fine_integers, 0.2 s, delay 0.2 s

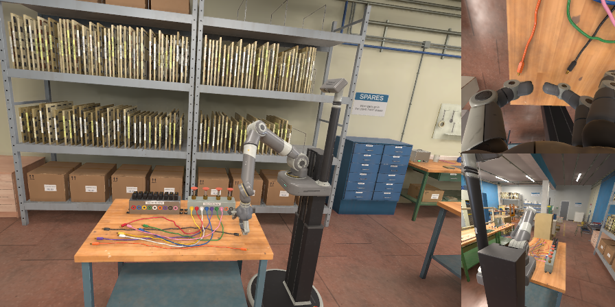R 466 254 108, -4 -10 -99, 6 -99 10, 16, tips 0 -21 157, 30 123 159, 0 19 160, -30 124 157. Base. Camera 830 1587 925, -18 -95 -24, -98 16 8
46578,25359,10841,30414,848,-728,1594,0,-2067,15748,3034,12288,15868,0,1856,15977,-3034,12409,15716,0,0,0

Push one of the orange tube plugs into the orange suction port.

45749,29524,11025,30784,-2294,-897,1633,0,-2082,15757,3034,12535,15628,0,1922,15984,-3034,12439,15689,0,0,2
